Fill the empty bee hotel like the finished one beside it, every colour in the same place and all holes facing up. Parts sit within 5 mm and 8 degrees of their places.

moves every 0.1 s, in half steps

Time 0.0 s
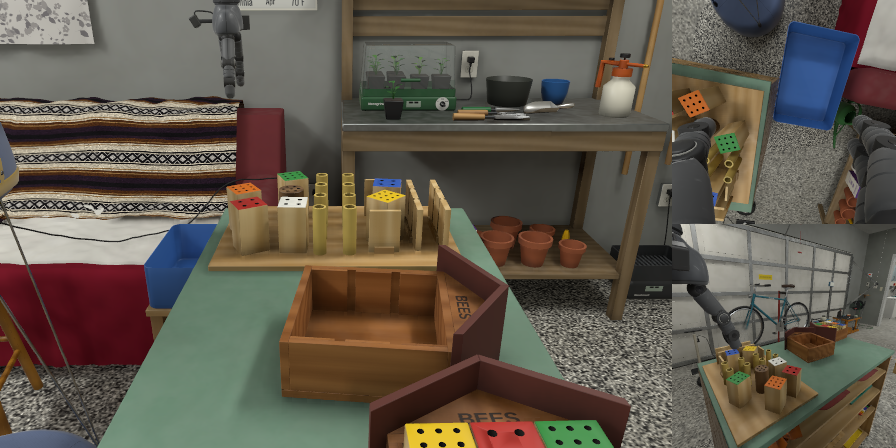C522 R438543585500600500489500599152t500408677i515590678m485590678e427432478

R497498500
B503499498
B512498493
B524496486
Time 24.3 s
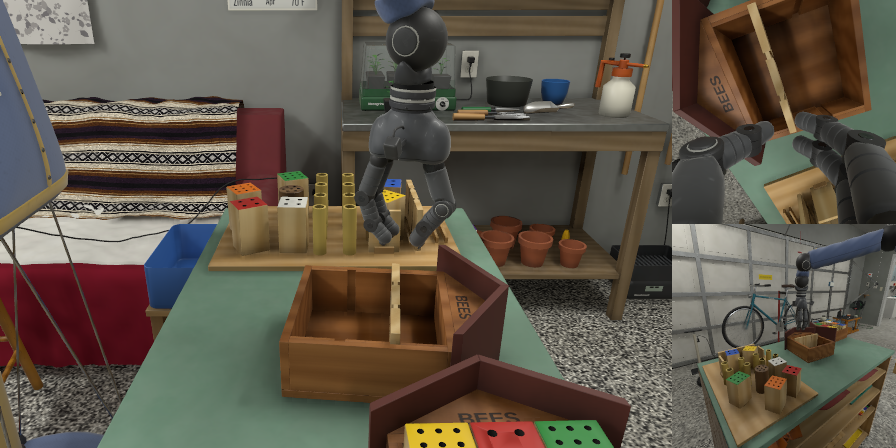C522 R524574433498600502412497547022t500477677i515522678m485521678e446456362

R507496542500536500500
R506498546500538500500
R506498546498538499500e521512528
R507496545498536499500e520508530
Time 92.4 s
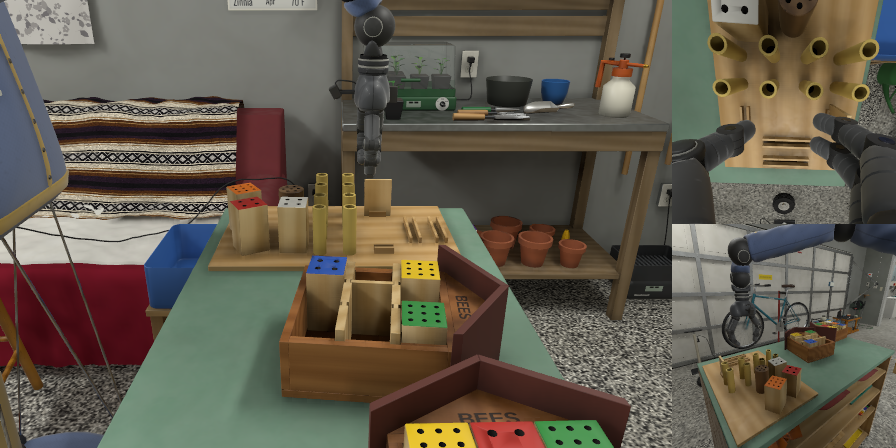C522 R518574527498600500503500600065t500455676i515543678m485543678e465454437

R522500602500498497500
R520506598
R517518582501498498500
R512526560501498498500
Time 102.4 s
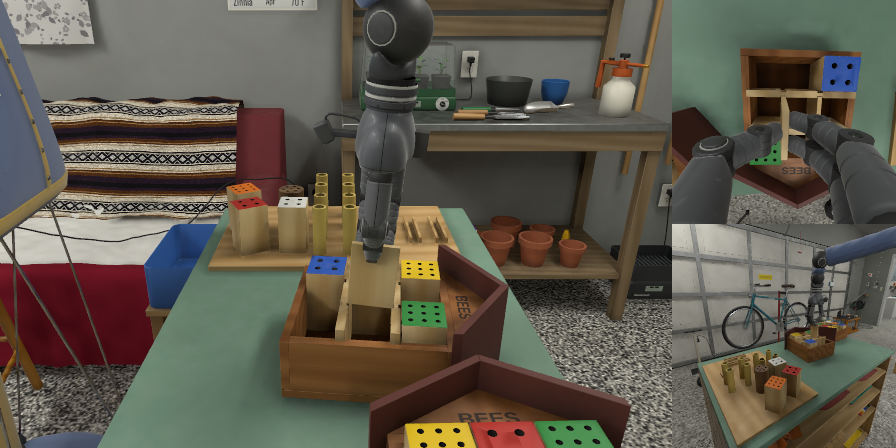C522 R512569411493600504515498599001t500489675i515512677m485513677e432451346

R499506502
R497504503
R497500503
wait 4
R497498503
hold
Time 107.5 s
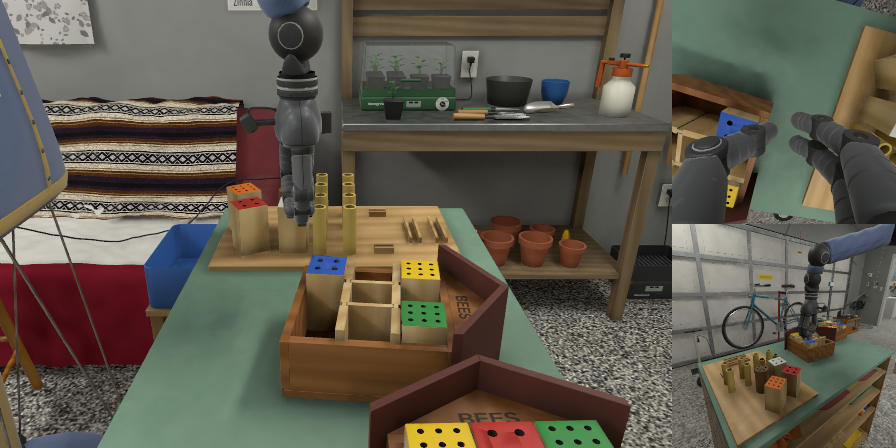C522 R486573454499600501486499599013t500482676i515517678m485517678e443450363

R444496594502480501500e531492560
R443498593502480501500e531494565
R444498594500482500500e532492571
R444498594500482500500e531494575
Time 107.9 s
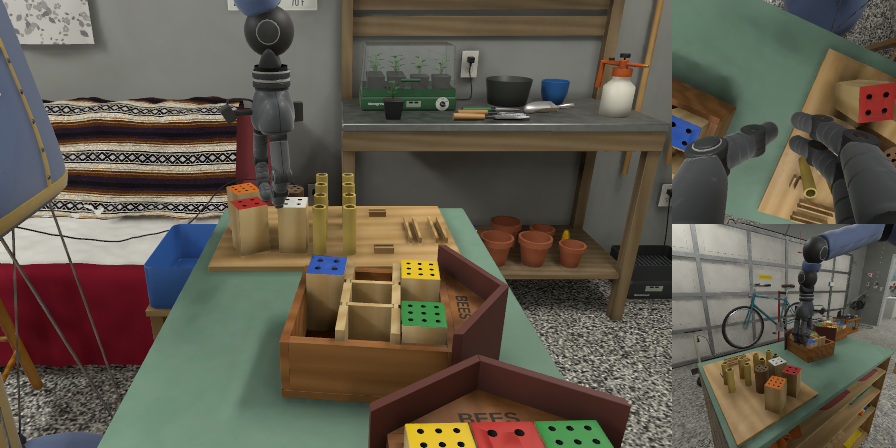C522 R474573474499600500471500596013t500482676i515517678m485517678e450447378

R446496596500480500500e528494578
R446500593500482500500e526496582
R446504593500484500500e526500582
R452514580500488500500e525510573
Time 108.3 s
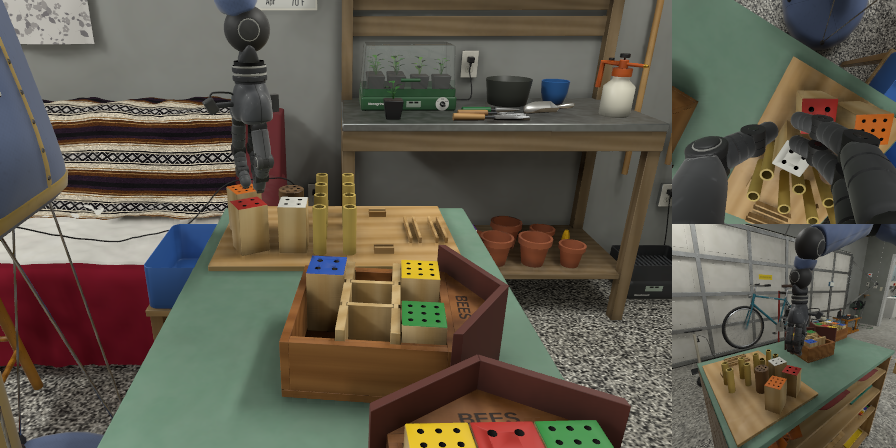C522 R463574494500600499458501591013t500482676i515517678m485517678e456445398

R463524563502494501500e524518559
R476528538502498501500e519522537
R489522517
R495514506
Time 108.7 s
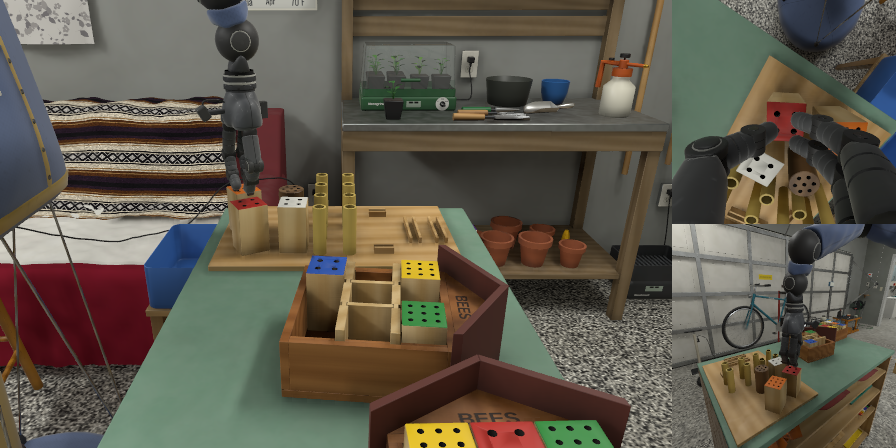C522 R456579506499600499454501589013t500482676i515517678m485517678e460448408

hold
hold
hold
Rt500492500i500507500m500507500
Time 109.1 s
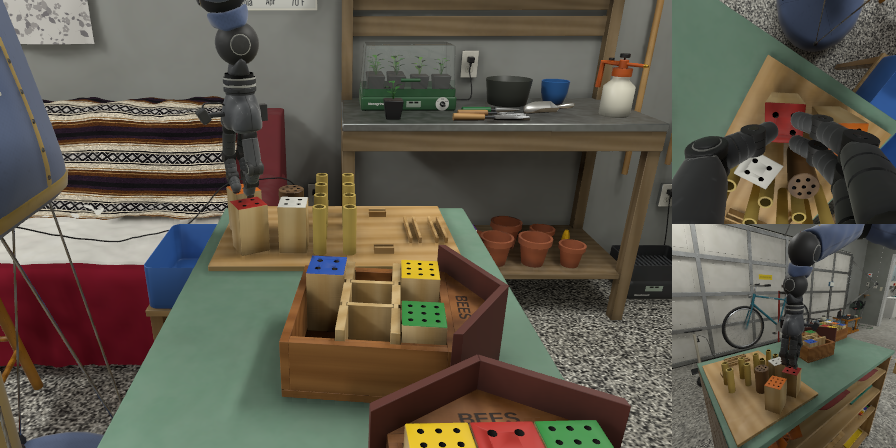C522 R456580506499600499454500589013t500482676i515517678m485517678e460448408

Rt500484500i500516500m500516500
Rt500477500i500523500m500523500
Rt500482500i500519500m500519500
hold
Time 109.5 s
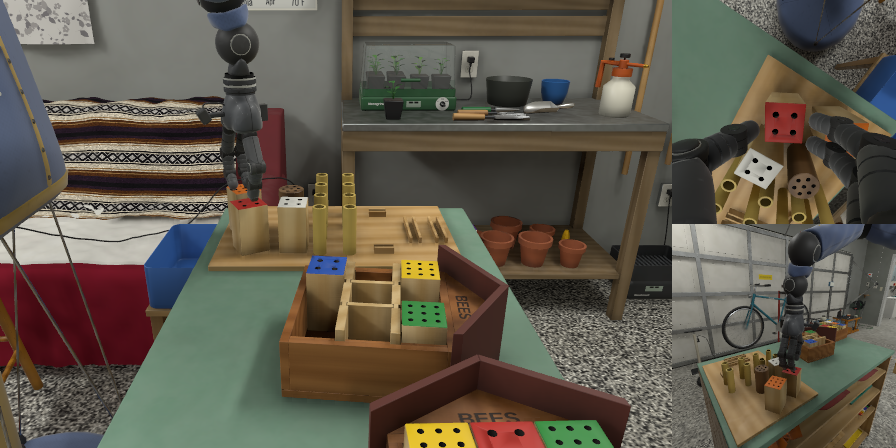C522 R456580506499600500454500589059t500458676i515540678m485540678e460449408

hold
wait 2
R499500502
R499506502500498500500
R496516502
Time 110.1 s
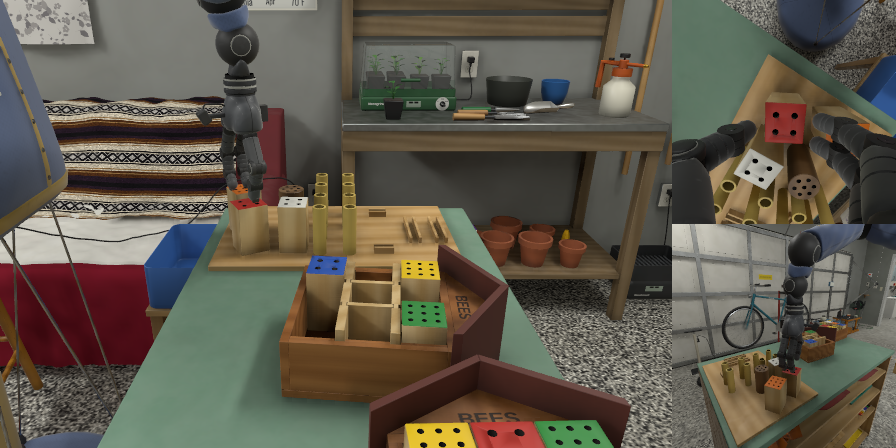C522 R456581506499600500454500589064t500456676i515542678m485543678e460449408

R496528502
R497532503
R499524502
R499514502
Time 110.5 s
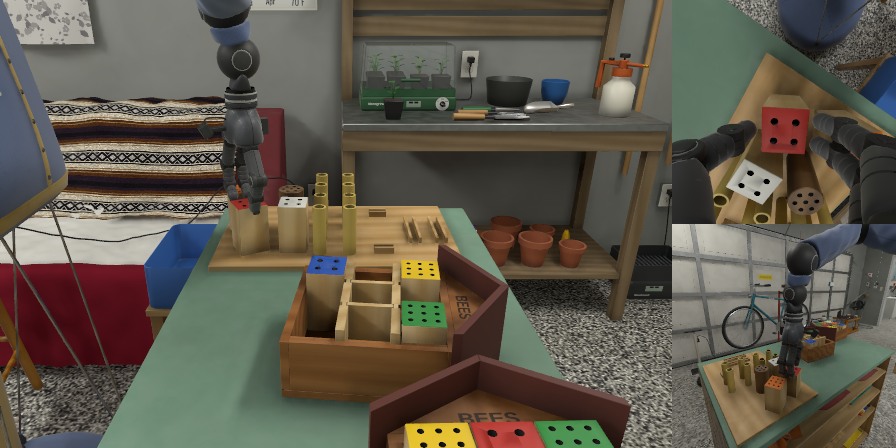C522 R456587506499600500454500589064t500456676i515542678m485543678e463454409

hold
R496500502
hold
hold
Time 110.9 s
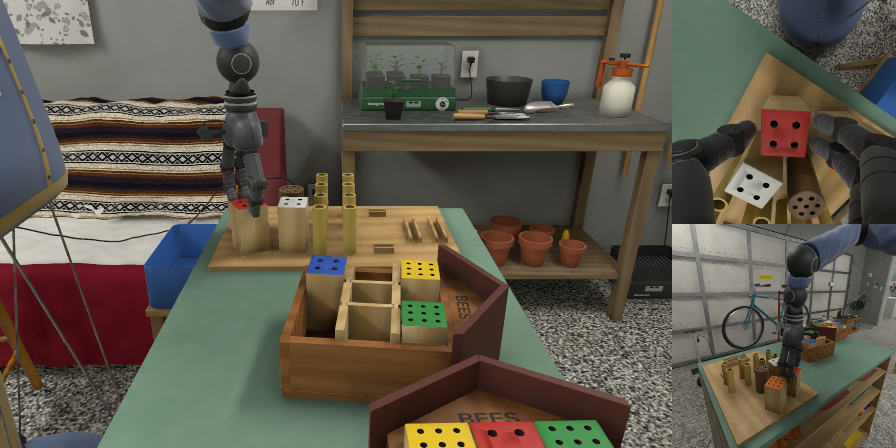C522 R456588506499600500454500589064t500456676i515542678m485543678e463454409

Rt500505500i500495500m500495500
hold
Ri500495500m500495500
Rt500504500i500495500m500495500
Ri500498500m500497500
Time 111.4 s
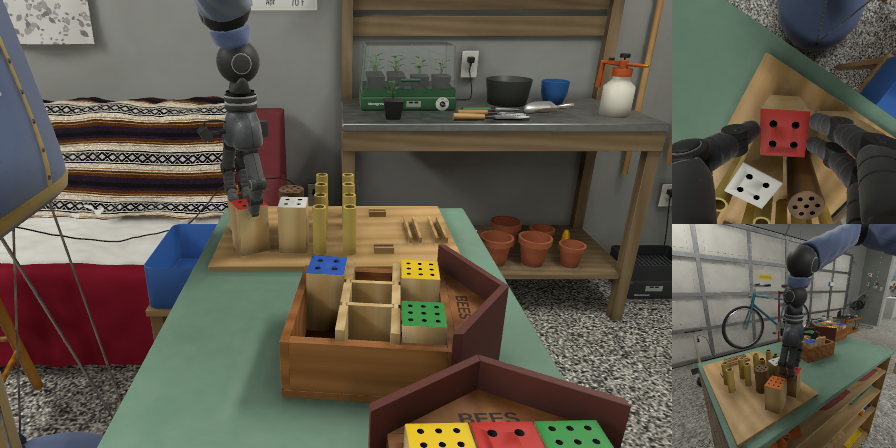C522 R456588506499600500454500589055t500461676i515538678m485538678e463454409

Rt500516496i500489497m500488497
Rt500527491i500480494m500479494
Rt500530489i500476493m500476493
R499494502t500530490
R497484503t500528491i500477494m500477494
R497466503t500527492i500478495m500478494
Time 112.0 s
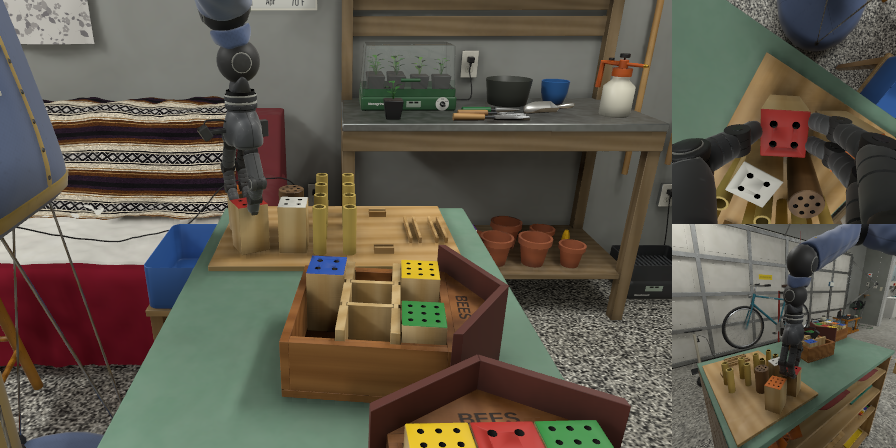C522 R456588506499600500454500589050t500464676i515536677m485536678e463454409

R497444503t500526492e482464487
R499424502t500525492i500479495e473450483
R499406502t500525493m500479495e467442480
R504398495500498500500i500480495e463442472
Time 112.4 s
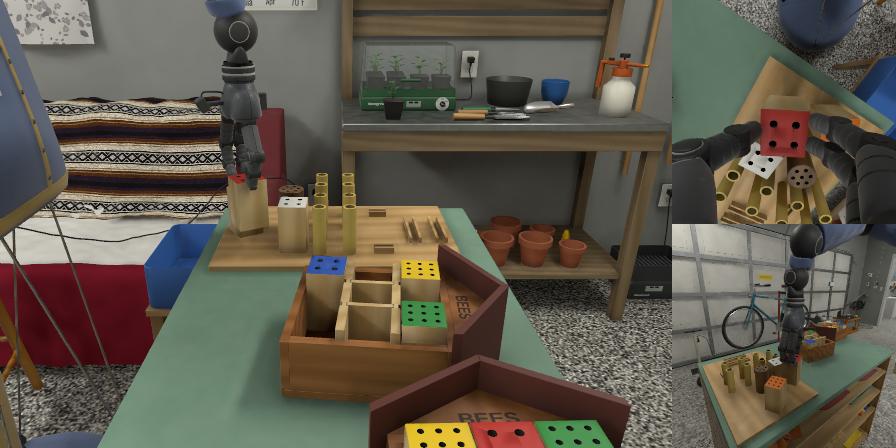C522 R456572506500600500454500589050t500464676i515536678m485536678e457443406

R517406480t500524493m500480495e462450458
R532428459500494500500
R551456439500486500500
R563480425499478502500t500523493i500481495m500481495
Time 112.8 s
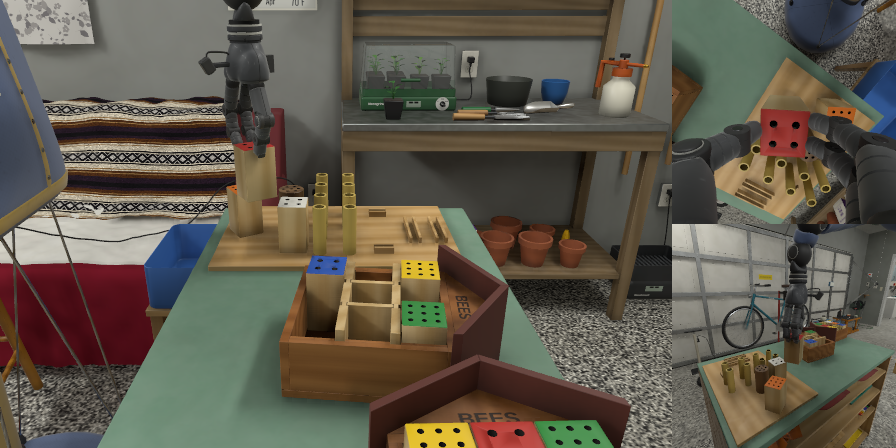C522 R461557500500600500450500587050t500464676i515536678m485536678e449435394

R568492419497472500500i500481496e479502435
R567496420498470499500e476500441
R566496422498470499500e478502442
R564496421498470499500e480506446
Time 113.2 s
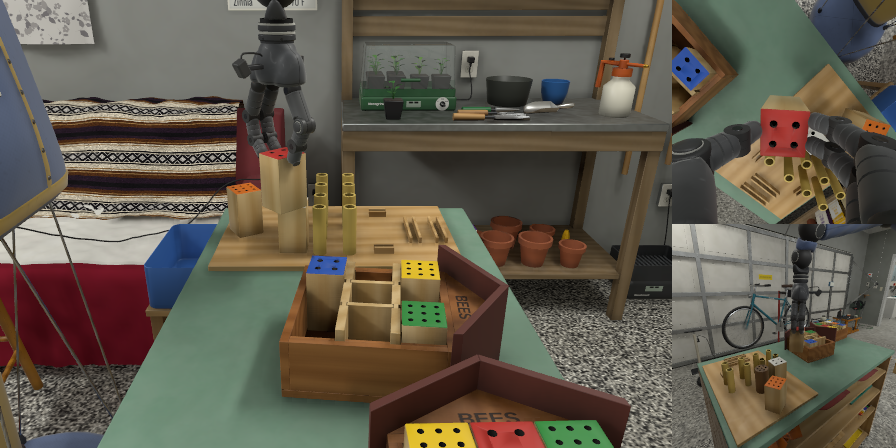C522 R478556479499600500431499572050t500464676i515536678m485536678e444436381

R565496419498470499500e480506452
R567498417498470499500e482506456
R567498420498470499500t500522494i500482496m500482496e482504462
R567496420498472499500e484504466
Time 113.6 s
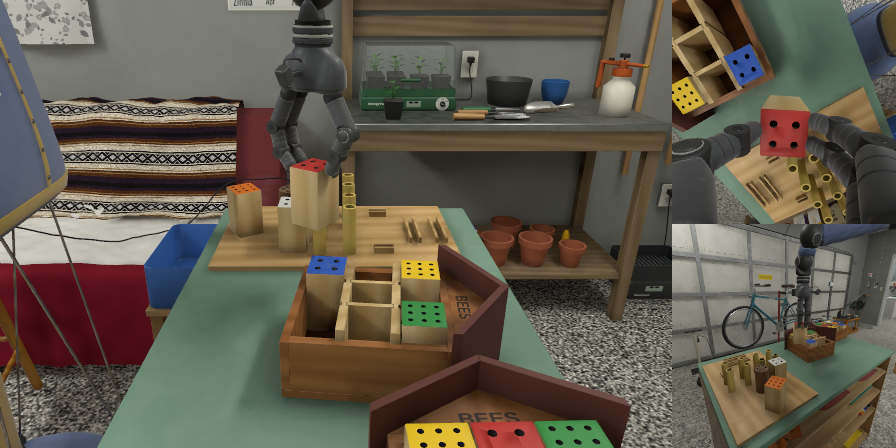C522 R493556461499600500416499555050t500464676i515536678m485536678e440437371

R567496420498472499500e486506473
R567496420498470499500e489506475
R567496420498470499500e493506481
R567494420498470499500e493502486
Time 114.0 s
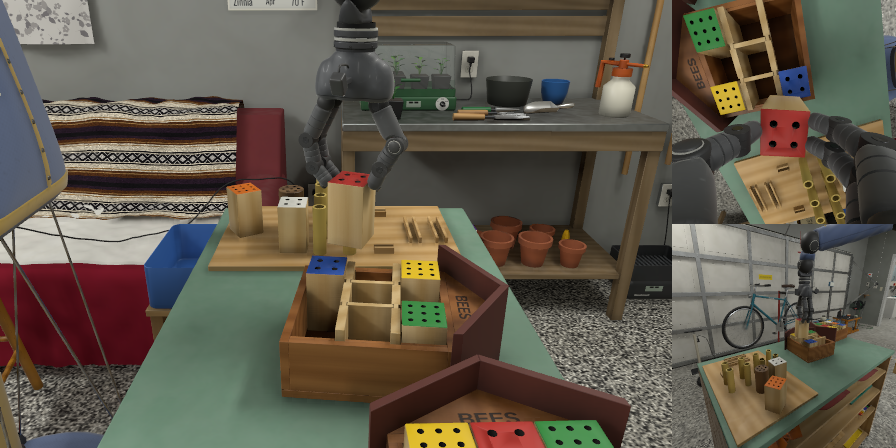C522 R506556445498600500407498538050t500464676i515536678m485536678e437437365

R565496419498470499500e495502491
R564498421498472499500e500506494
R560498428498478496500e504508498
R554500436498486496500e507510501
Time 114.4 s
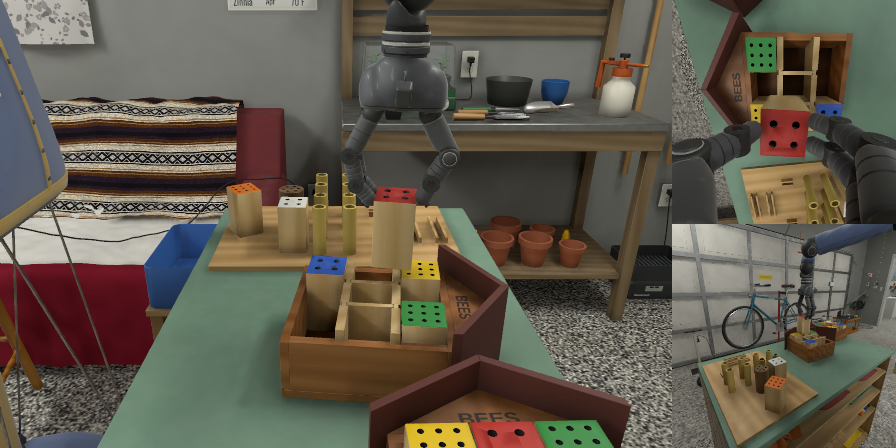C522 R522557425498600500401498516050t500464676i515536678m485536678e436438364

R544502448498492499500t500521494i500483496m500483496
R530508465
R514514483e514526493
R503514497e513528490
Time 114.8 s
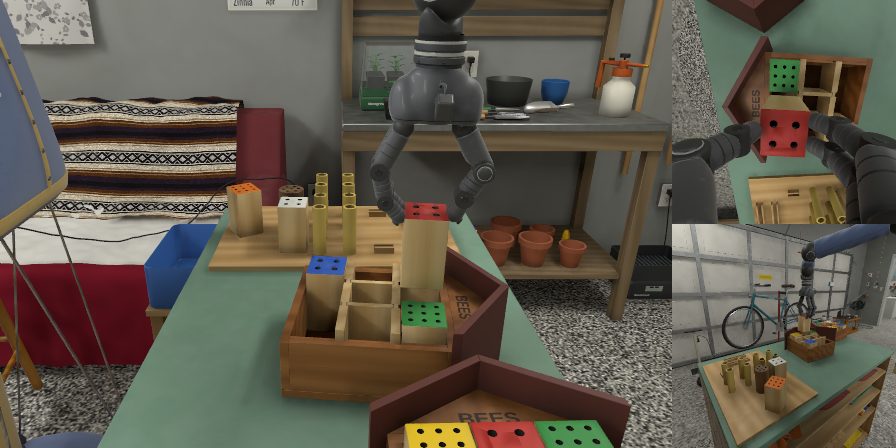C522 R529559416498600500401498512050t500464676i515536678m485536678e438441363

hold
hold
hold
R497496503
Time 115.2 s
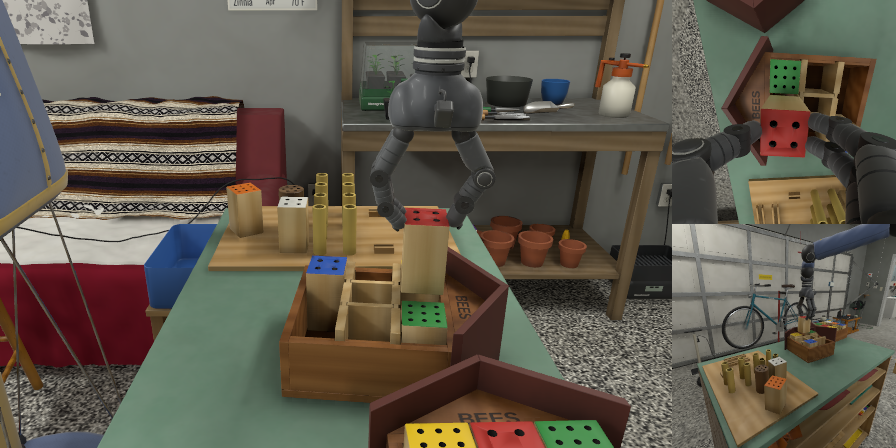C522 R529560416499600499401499512050t500464676i515536678m485536678e438442362

hold
R500500500
R502504501
R500510503
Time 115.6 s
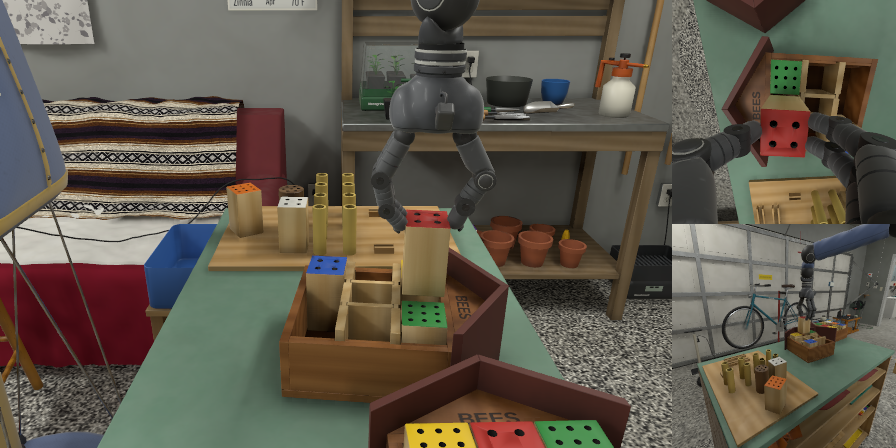C522 R530561416499600499401499512050t500464676i515536678m485536678e439443362

R499512504
R497514503
R497514503
R496516502
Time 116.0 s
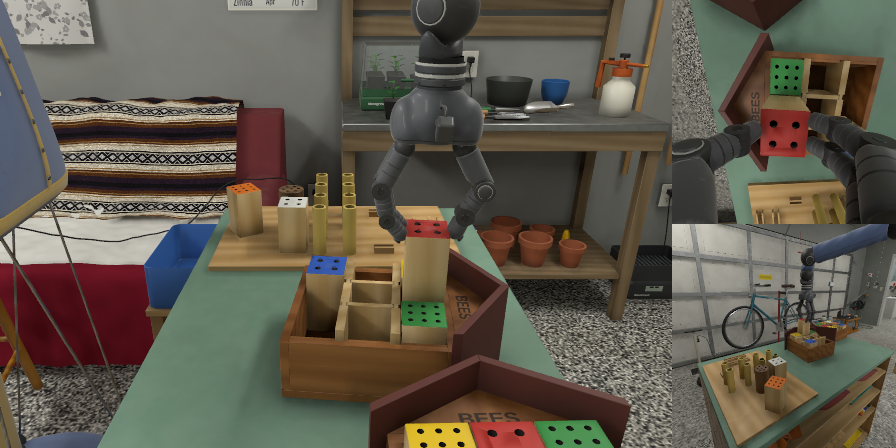C522 R530564416499600499401499512050t500464676i515536678m485536678e440445362

R493516502
R493516502
R496514502e509526492
R499520502e513542485
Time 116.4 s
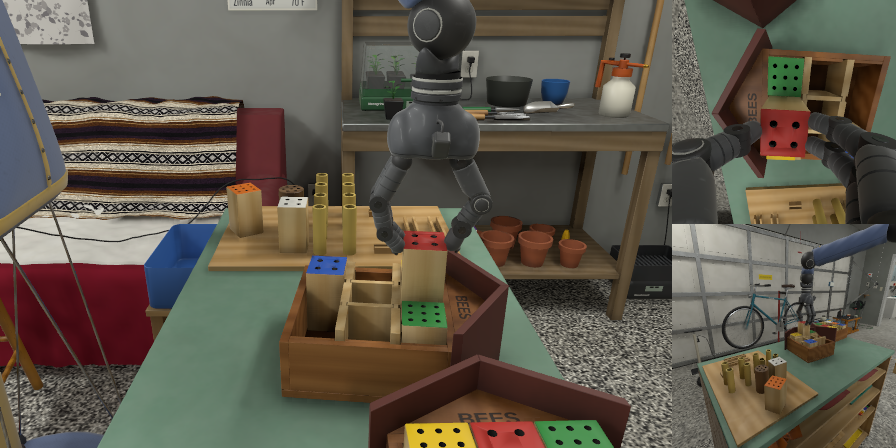C522 R529569416499600499401499512050t500464676i515536678m485536678e441448361

R499528502e515542489
R499534502498500499500
R499536504
R499536504
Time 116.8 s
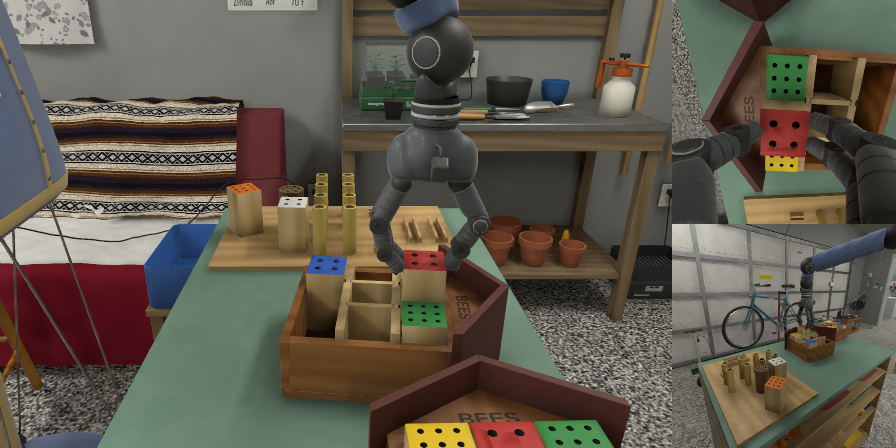C522 R530577416499600499401499512050t500464676i515536678m485536678e443454359

R497534503
R497526503
R497516503
R497506503
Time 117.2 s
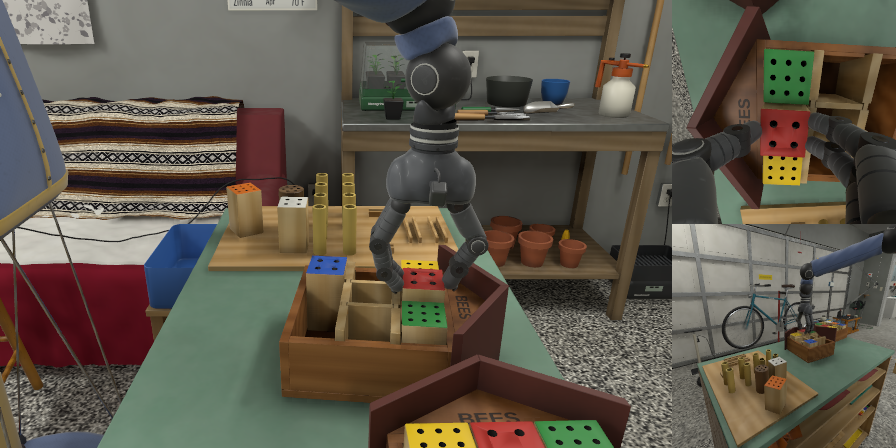C522 R530584416499600499401499512050t500464676i515536678m485536678e445458359

hold
hold
R497496500t500518495i500485496m500485496
Rt500508499i500494499m500494499
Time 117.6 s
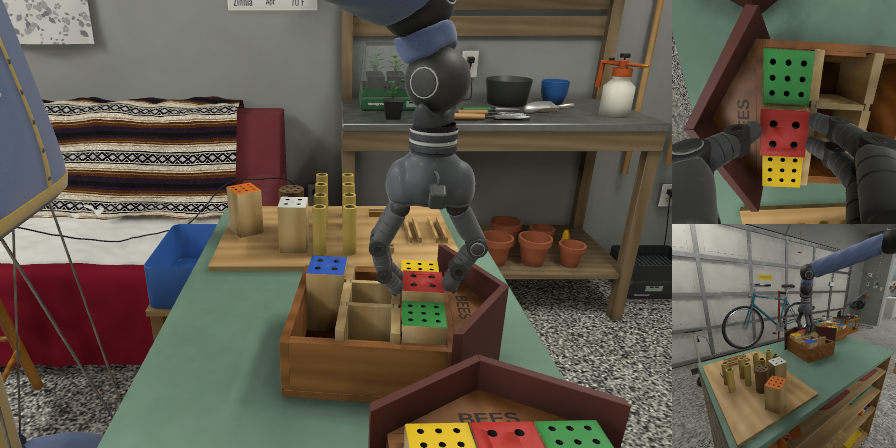C522 R529584416499600499401500512050t500463676i515536678m485536678e445459359

Rt500499500i500501500m500501500
R497496503t500498500i500502500m500502500
Rt500498500i500503500m500503500
Rt500497500i500504500m500504500
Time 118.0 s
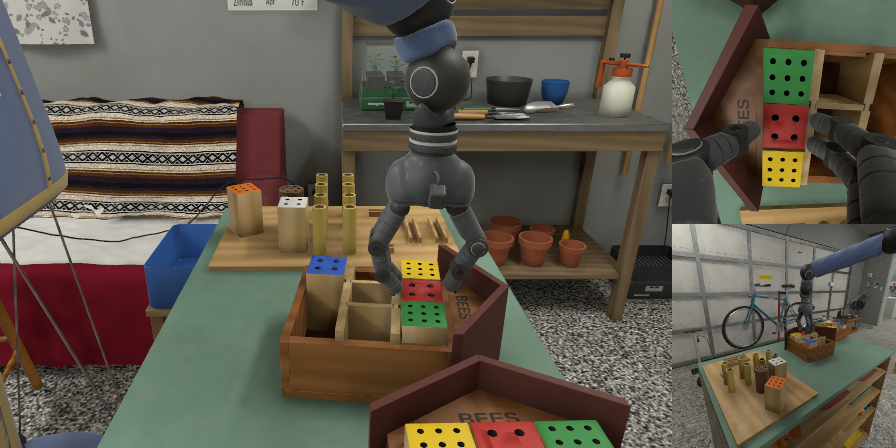C522 R529584416499600499401500512054t500461676i515538678m485538678e445459359

Rt500496500
hold
hold
R499490502
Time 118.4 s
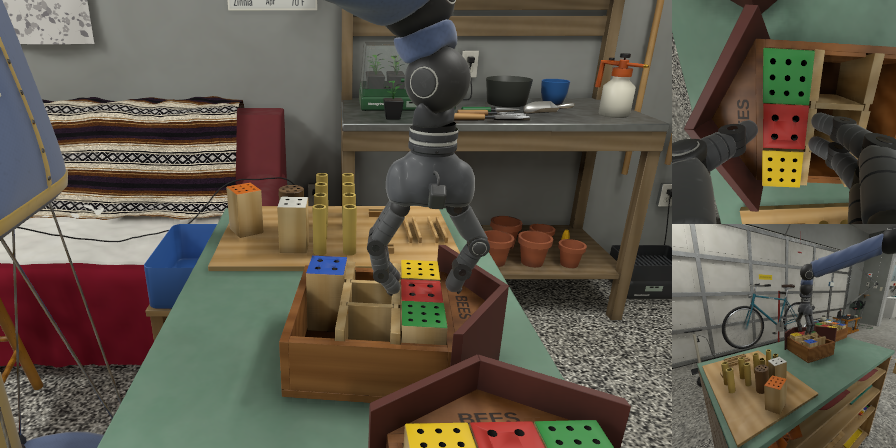C522 R529584416499600499401500512061t500458676i515541678m485541678e445459359

R497478503
R493462512
R486450522
R476454548e499474517
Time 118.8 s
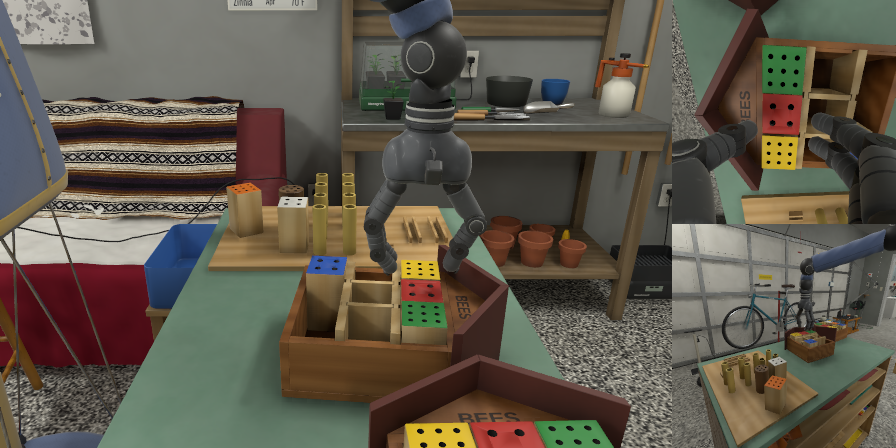C522 R528576419500600499401500512061t500457676i515541678m485541678e443455359

R463468576
R456484593
R454494595
R453498594500500500500e519498534
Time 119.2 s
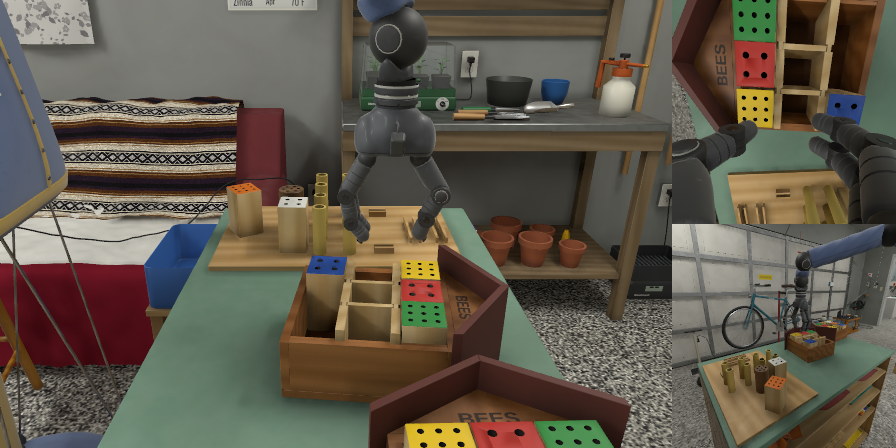C522 R519574439500600498401500512061t500457676i515541678m485541678e446452365

R452496595e520496538
R452496595e521498541
R452496595e522502542
R452498595e524502546
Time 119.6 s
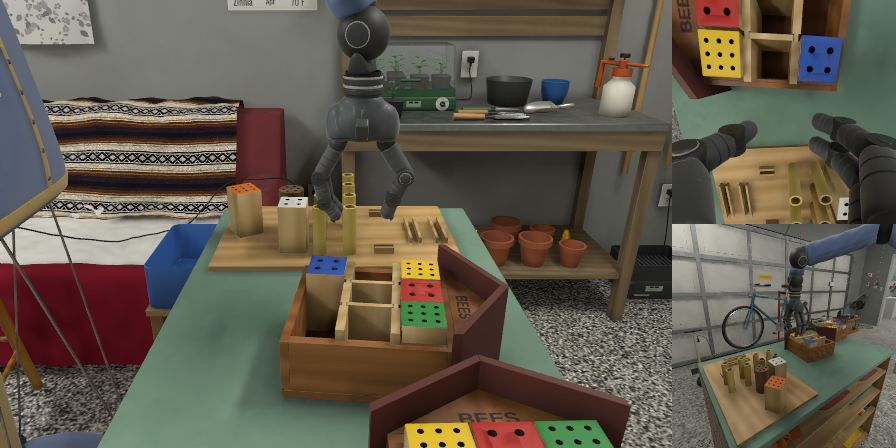C522 R509574459500600498401500512061t500457676i515541678m485541678e450450374

R453498596e524502549
R453498596502502501500e524504552
R453498596e523504553
R454496595e522502558
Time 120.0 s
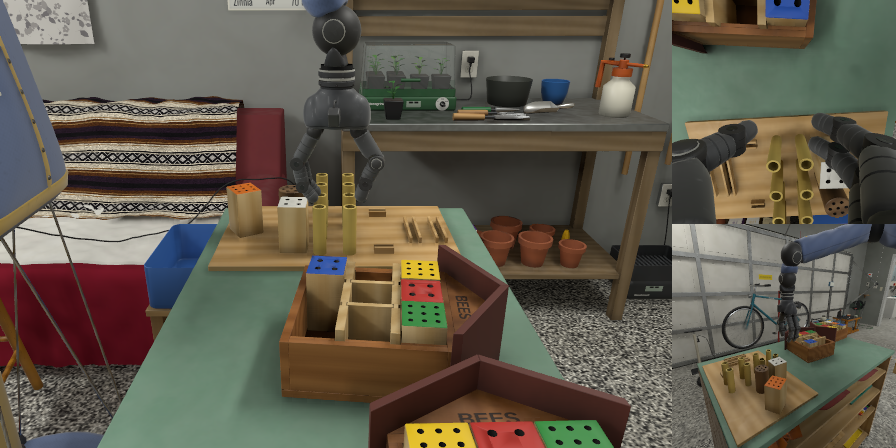C522 R499574480500600498401500513061t500457676i515541678m485541678e455449387

R452498595e522504560
R452498595e521504562
R453498594e520506564
R453498596e519506568
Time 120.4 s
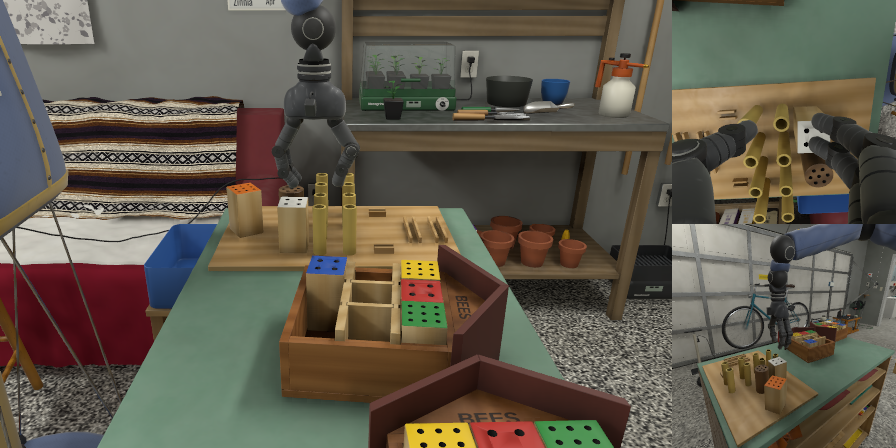C522 R491574498500600499401500513061t500457676i515541678m485541678e459449401

R453498596501502498500e516506571
R452500595e515508573
R453504591e515512573
R460514579502500501500e514516567
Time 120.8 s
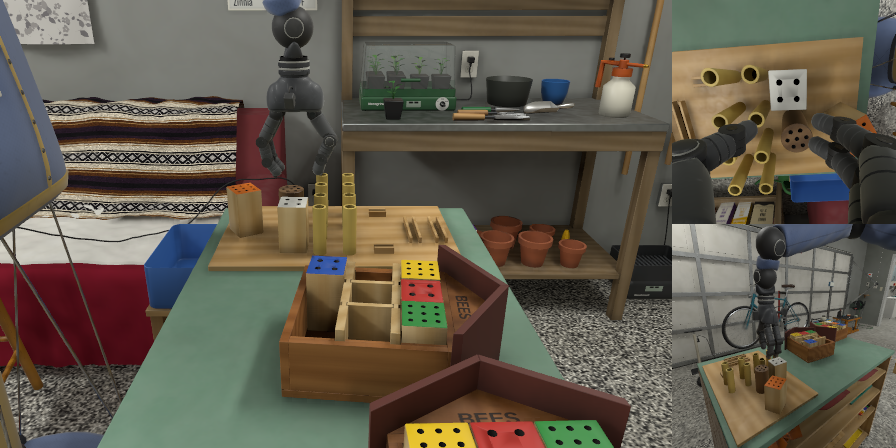C522 R481574518501600499401501514061t500457676i515541678m485541678e462450418

R470524564
R481526539
R490522518
R496510505
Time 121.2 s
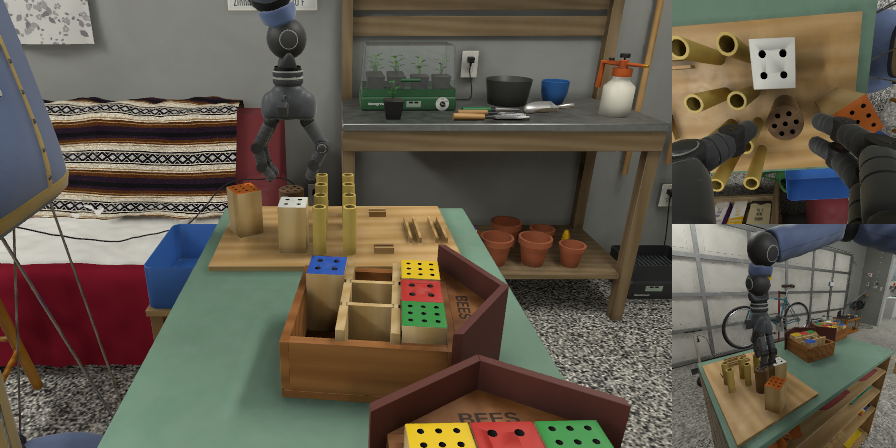C522 R476580527500600499401500514061t500457676i515541678m485541678e464453427

hold
hold
hold
R497506503
R497516503
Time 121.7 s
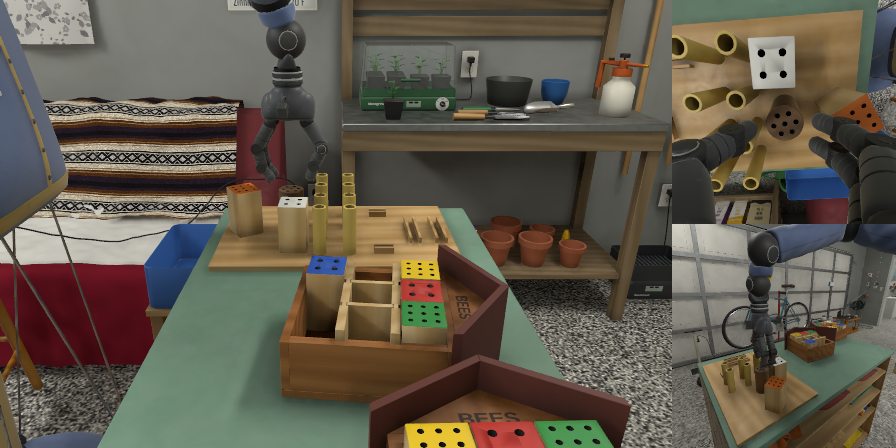C522 R476581527500600499401500514061t500457676i515541678m485541678e465454427

R499526502
R499532502
R497528503
R496518502
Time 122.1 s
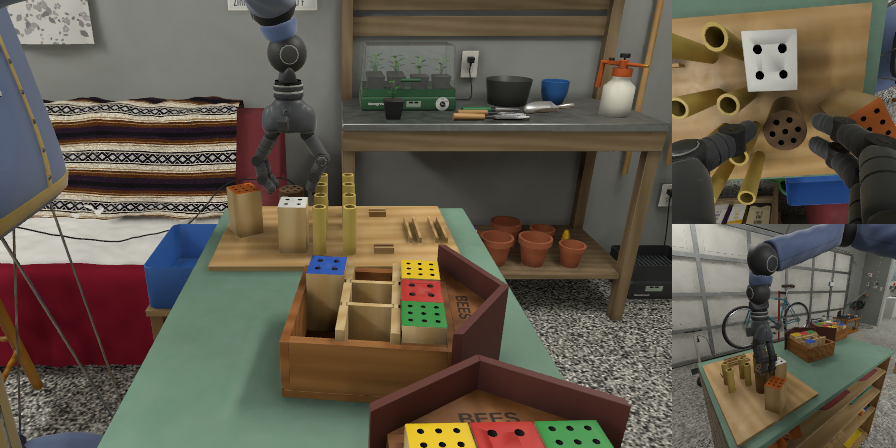C522 R476587527500600499401500514061t500457676i515541678m485541678e466458428

R496506502
hold
hold
Rt500508500i500492500m500492500
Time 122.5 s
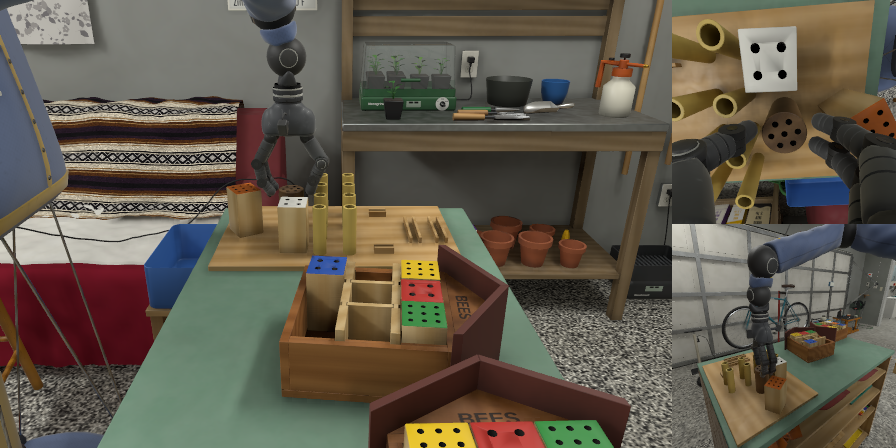C522 R476588527500600499401500514061t500457676i515541678m485541678e467459428

Rt500503500i500498500m500498500
Rt500513497i500490498m500490498
Rt500504500i500495500m500495500
Rt500499501
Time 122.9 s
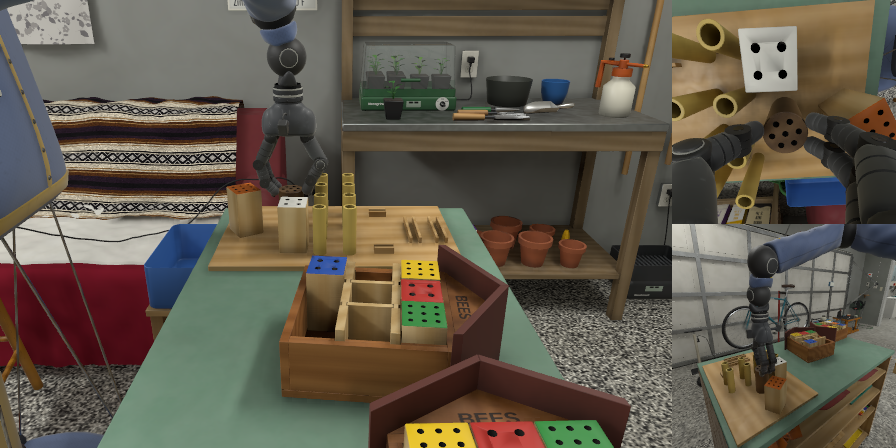C522 R476588527500600499401500514047t500465676i515534678m485535678e467459428

Rt500505500i500497500m500495500
Rt500520495i500488497m500487497
Rt500531488i500479493m500478493
R499494502t500531488i500478493m500476492
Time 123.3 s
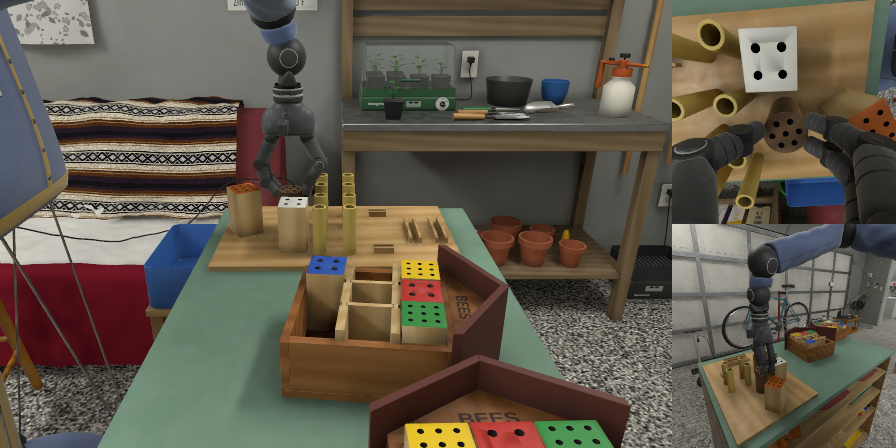C522 R476588527500600499401500514044t500467676i515532677m485534678e467459428

R499482502t500531488i500476493m500474492
R497462503
R496438502e485462493
R497416500t500530489i500477493e478448492
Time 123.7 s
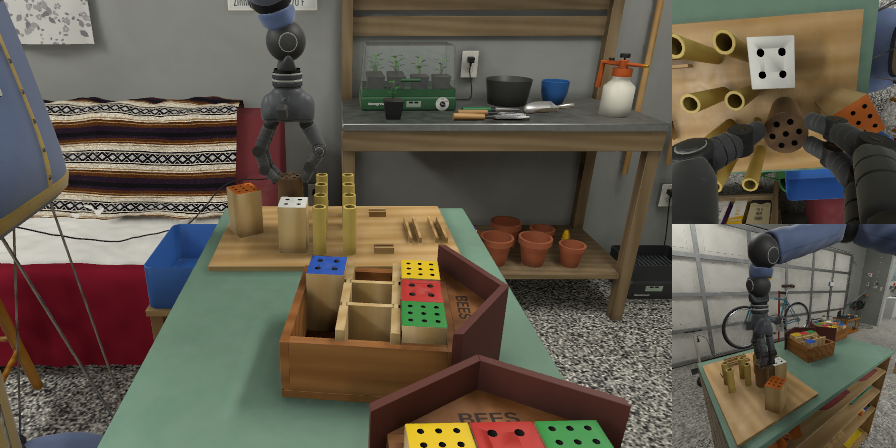C522 R476578527500600500401500514043t500468676i515532677m485534678e465454427

R499398502e473442488
R502396494e471444481
R508404478t500529490i500478494m500475493e472448468
R516430450499504502500e477464449
